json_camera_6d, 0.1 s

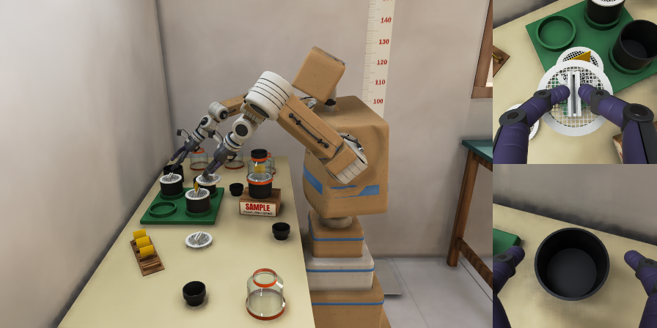R -325 -5 1603, -69 71 13, -20 -36 91, 104, tips 0 -60 146, 0 60 147. L -128 32 1233, -53 63 57, 47 -33 82, 7, tips 0 11 145, 0 -13 146. Base. Camera 1431, -4 -93 -37
{"right": {"position": [-0.325, -0.005, 1.603], "rotation": [-0.696, -0.605, -0.388, -0.197, -0.358, 0.913], "gripper": 0.104, "thumb": [0.000, -0.060, 0.146], "index": [0.000, 0.060, 0.147]}, "left": {"position": [-0.128, 0.032, 1.233], "rotation": [-0.703, -0.702, 0.119, 0.472, -0.334, 0.816], "gripper": 0.007, "thumb": [0.000, 0.011, 0.145], "index": [0.000, -0.013, 0.146]}, "base": [0.000, 0.000, 0.000]}

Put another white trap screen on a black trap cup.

{"right": {"position": [-0.325, -0.005, 1.603], "rotation": [-0.696, -0.605, -0.387, -0.197, -0.358, 0.913], "gripper": 0.105, "thumb": [0.000, -0.060, 0.146], "index": [0.000, 0.061, 0.147]}, "left": {"position": [-0.142, 0.015, 1.268], "rotation": [-0.584, -0.768, 0.262, 0.689, -0.299, 0.660], "gripper": 0.000, "thumb": [0.000, 0.000, 0.140], "index": [0.000, 0.005, 0.138]}, "base": [0.000, 0.000, 0.000]}
